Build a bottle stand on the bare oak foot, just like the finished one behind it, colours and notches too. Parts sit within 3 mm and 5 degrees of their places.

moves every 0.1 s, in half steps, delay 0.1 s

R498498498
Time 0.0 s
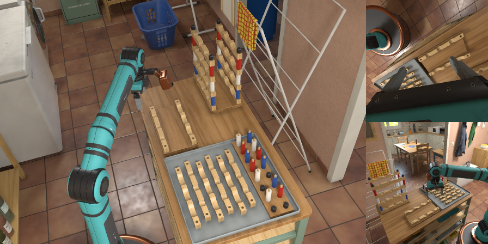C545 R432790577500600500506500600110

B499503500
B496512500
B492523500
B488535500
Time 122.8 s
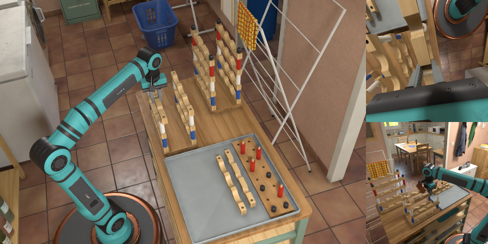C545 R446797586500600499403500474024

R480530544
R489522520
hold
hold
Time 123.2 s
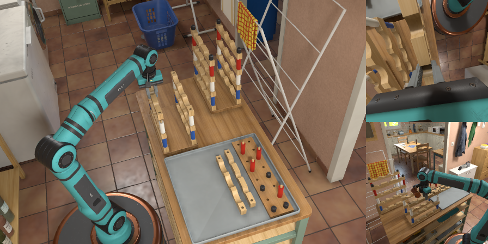C545 R442802594500600500403500474024

hold
hold
hold
R499498498
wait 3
R499506498
R499514498501498498500
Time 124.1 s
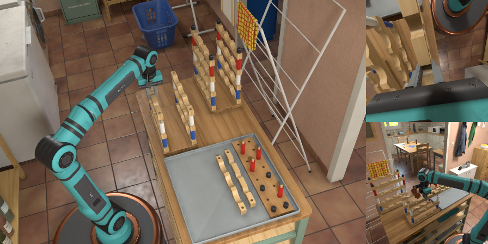C545 R443802594500600500403500474024

R499518498
R496516499
R496514499
R498514499
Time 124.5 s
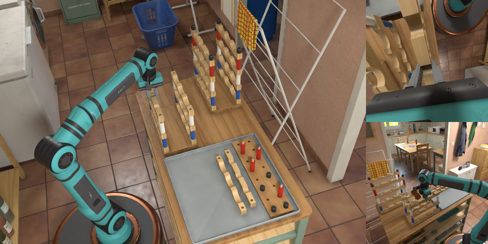C545 R442806594500600500404500473024

R499514498
R499512498
R499510498
R498508499
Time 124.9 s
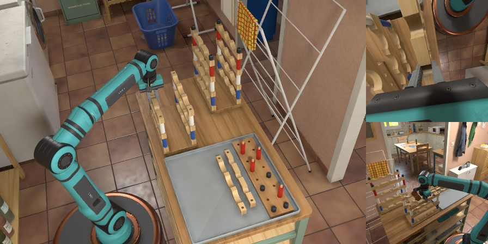C545 R443808594500600500404500473024

hold
hold
R498500499500500500515
R498496499
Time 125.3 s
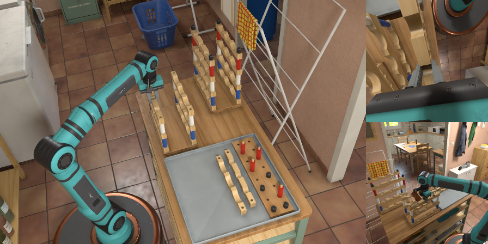C545 R443809594500600500404500474024

R499478498
R499456498
R501436496
R508426494
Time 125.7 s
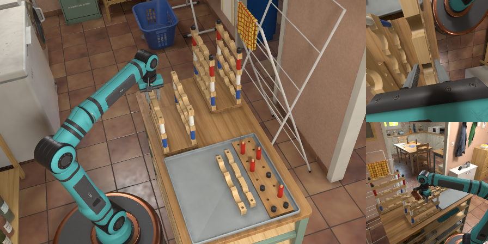C545 R443803594500600500404500474039

R529432485
R553446473
R581464460
R603476451
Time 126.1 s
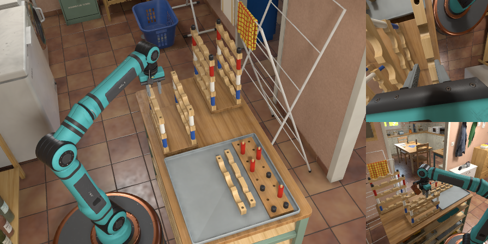C545 R449794591500600500404500473039

R615486444
R620496442
R620504442
R620510442
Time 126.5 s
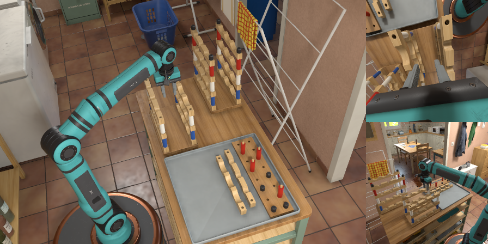C545 R469792582500600500404500474039

R620518442
R618524441501500498503
R615532442
R615538444
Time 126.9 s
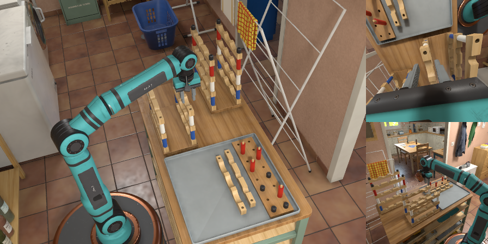C545 R489795572500600501404500474042

R610548445
R610558447
R603566449
R601570451
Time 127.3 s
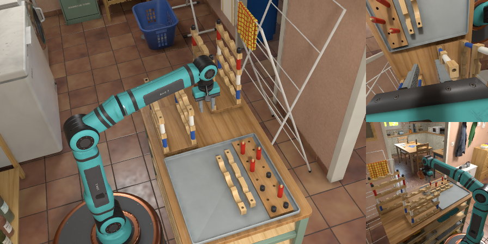C545 R509804563500600501404500474042

R599574450498500499500
R598574452
R598576452
R596576454
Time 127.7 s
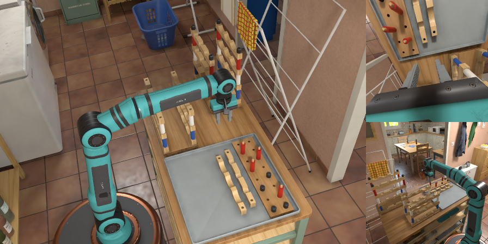C545 R526817555500600500404500474042

R586576457
R572576464
R546566475
R523552485
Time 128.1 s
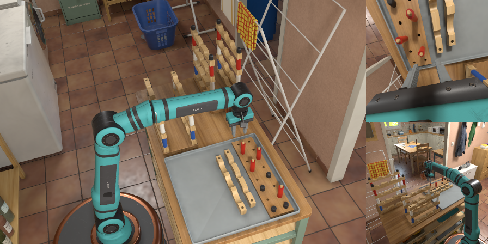C545 R541831548500600500404500474042

R505530495
hold
hold
hold
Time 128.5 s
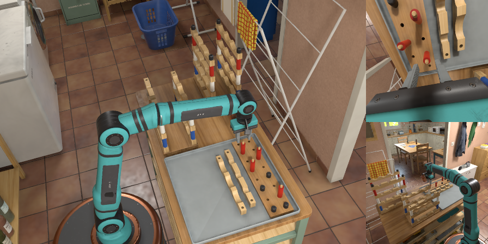C545 R543836548500600500404500474042

R499498498
R499500498
R499512498
R498526499
R498544499
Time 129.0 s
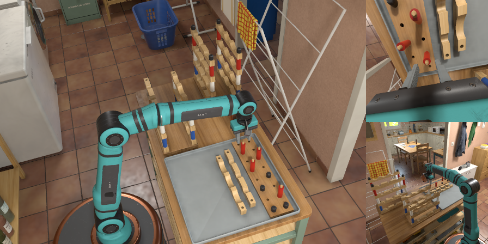C545 R543839547500600500404500474042

R498554499
R499552498
R499540498
R499522498
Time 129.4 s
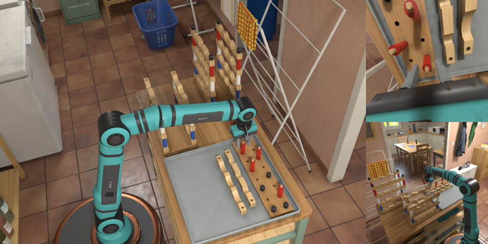C545 R543848547500600500404500474042

hold
R498500499
R498498499500500500460
R498498499500500500460
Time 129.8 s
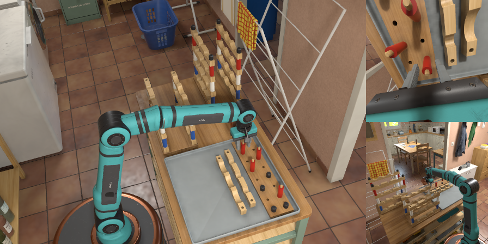C545 R543849547500600500404500474032

R498498499500500500468
hold
R496494499
R497478497
R496458499
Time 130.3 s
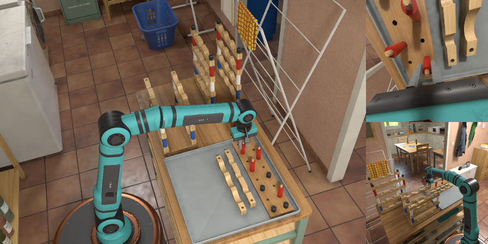C545 R543849548500600500404500474021

R488434505
R475420516
R450414532
R429414549
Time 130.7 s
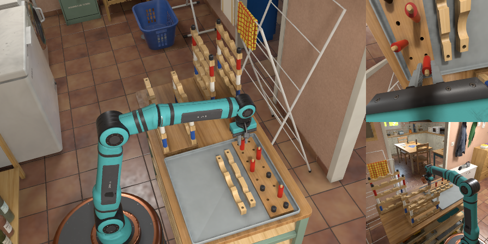C545 R541838549500600500404500474021

R415420562
R409422566
R410424571
R410424573
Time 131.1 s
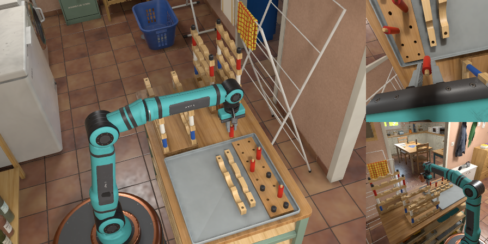C545 R527825560500600500404500474021

R410426577
R412426580
R413428582
R415428583
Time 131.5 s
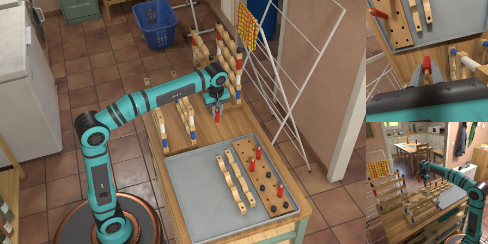C545 R510811575500600500404500474021

R417428585
R418428587
R421430590
R423432593
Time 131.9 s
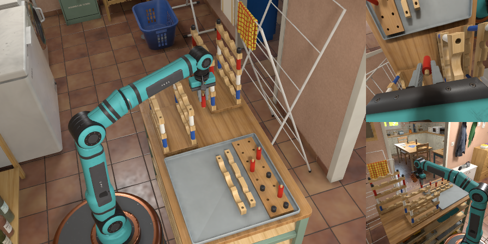C545 R496798590500600500404500474021

R424434595
R426436598
R427442600
R430448605
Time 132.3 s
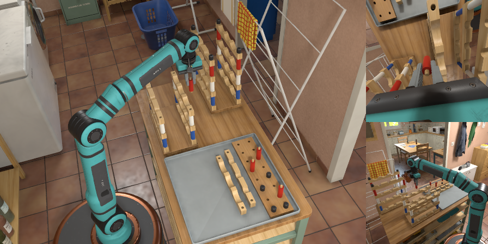C545 R485789605500600500404500474021

R431458610
R432466612
R439480608
R446490597
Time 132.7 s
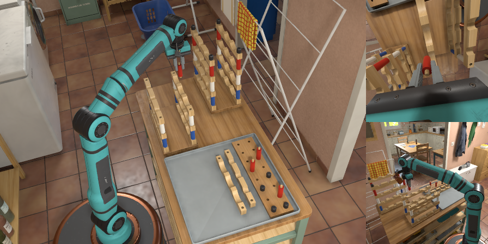C545 R472782627500600500404500474021

R462506570
R476516543
R488516520
hold
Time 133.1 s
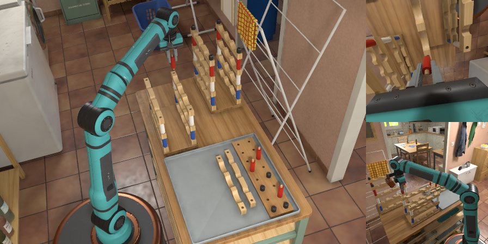C545 R467783636500600500404500474021

hold
hold
hold
R497508497
R497518497
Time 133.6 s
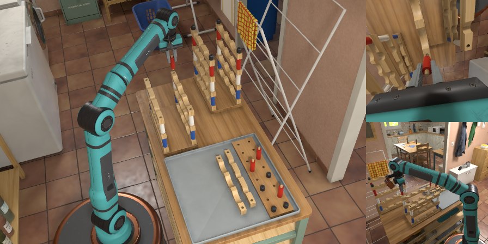C545 R467784637500600500404500474021

R497524497
R497522497
R499518498
R499516498
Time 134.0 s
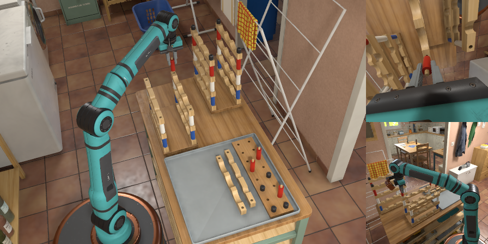C545 R467789637500600500404500474021

R499514498
R497512497
R497510497
R497508497
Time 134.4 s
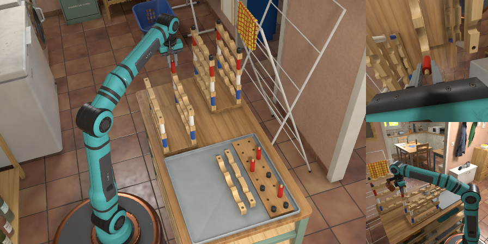C545 R467792637500600500404500474021

hold
R498502499
hold
hold
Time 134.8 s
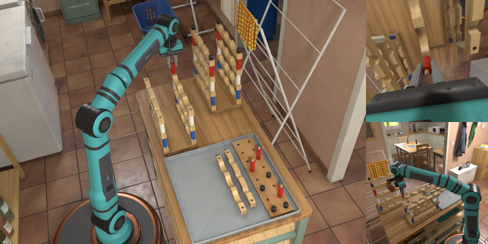C545 R467792637500600500404500474021

hold
R499500498500500500521
R497496497
R497478497
R497454497
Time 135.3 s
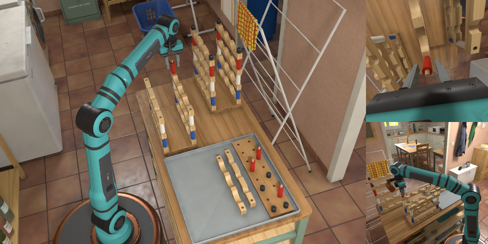C545 R467792637500600500404500474042

R497430497
R499418496
R504426485
R512446470
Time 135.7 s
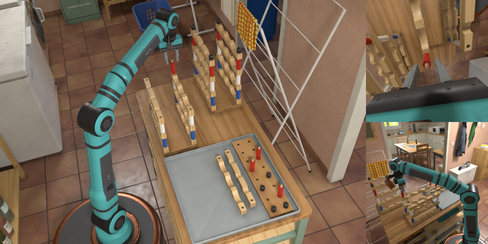C545 R467781637500600500404500474042

R528476443
R541498420
R552516402
R560528396
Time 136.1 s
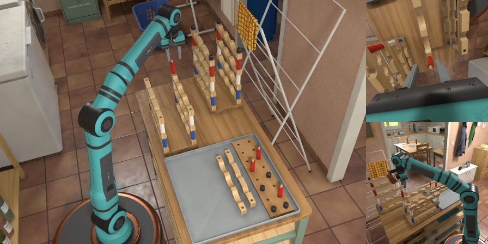C545 R473777627500600500404500474042

R563536393
R566542394501500498500
R568544396
R569546399
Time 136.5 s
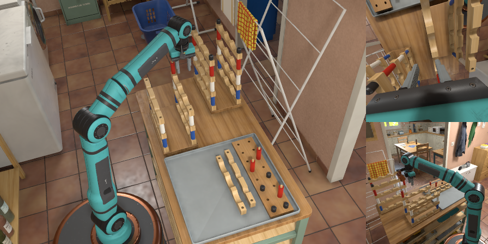C545 R484784609500600501404500474042

R571548401
R573548402
R576550403
R578550405
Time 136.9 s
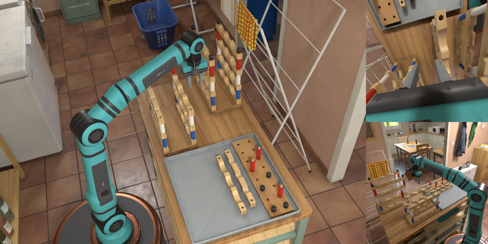C545 R498794590500600501404500474042

R581550408
R581550410
R584550411
R584552413
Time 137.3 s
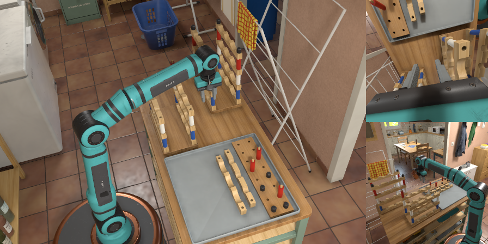C545 R511802576500600501404500474042

R587552416
R589552419
R591552419
R590552421
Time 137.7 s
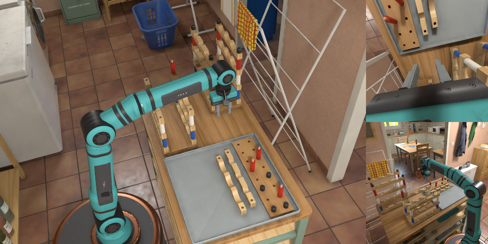C545 R526811562500600501404500474042

R591552423
R593552426
R596554429
R596556431
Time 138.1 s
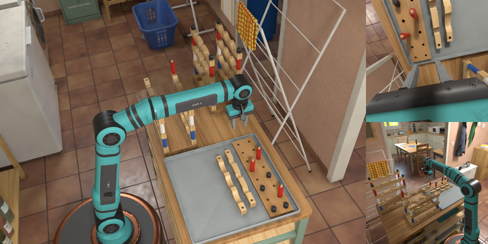C545 R543821549500600501404500474042

R587556439
R572558449
R549552466
R526546480
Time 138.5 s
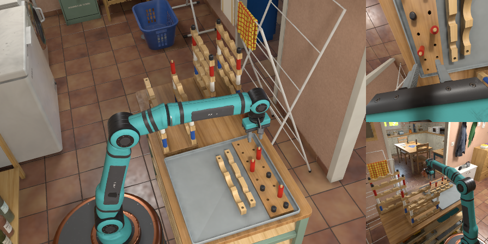C545 R559833539500600501404500474042

R511528491
R501512496
R498502499500502500500
hold
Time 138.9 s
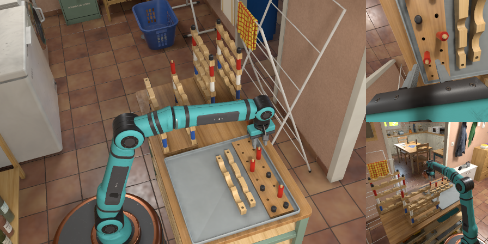C545 R560836538500600500403500474042

hold
R498510499
R498526499
R498544499
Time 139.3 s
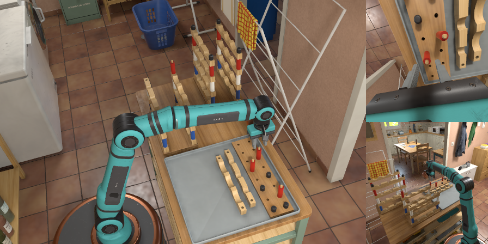C545 R560838538500600500403500474042

R498554499
R498552499
R499542498
R499522498
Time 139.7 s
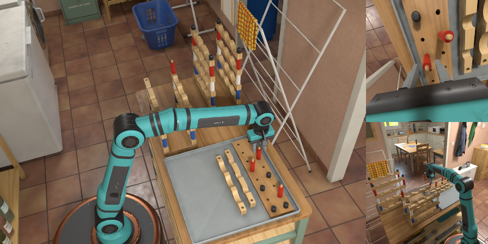C545 R560848538500600500403500474042

hold
R496500499
R498498499500498500460
R498498499500498500460
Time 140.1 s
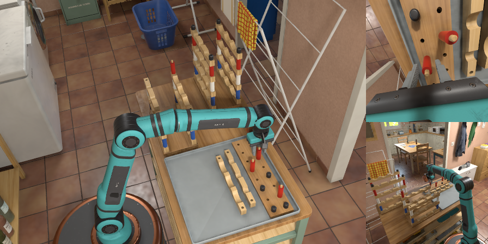C545 R560849538500600500403500474039

R498496499500500500473
hold
R498494499
R499478498
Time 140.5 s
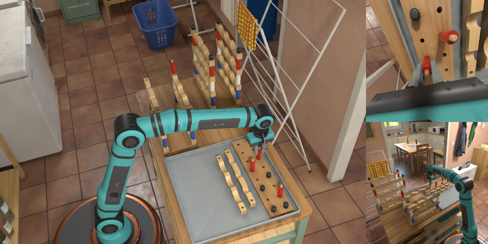C545 R560849538500600500403500474021

R496458499
R486434505
R473418516
R450412532
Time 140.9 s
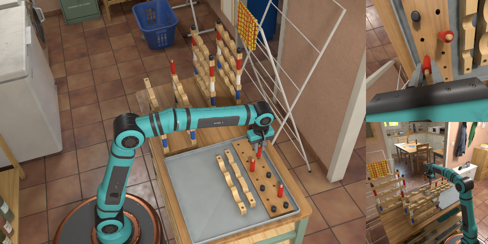C545 R559842538500600500403500474021

R429412549
R414416560
R406418564
R404422565
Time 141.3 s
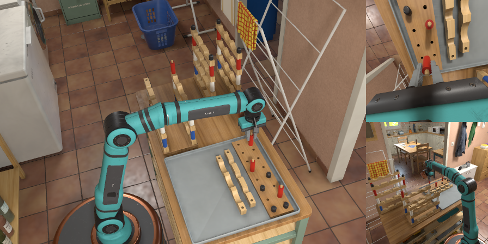C545 R547827547500600500403500474021

R402422565
R401424567
R401424567
R401426567
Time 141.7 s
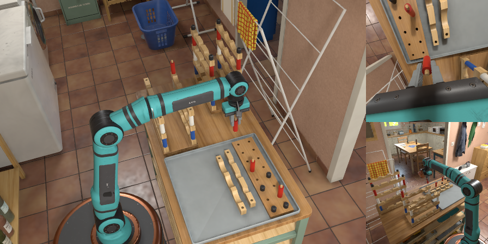C545 R531814559500600500403500474021

R401426567
R401428567
R401428567
R399430566
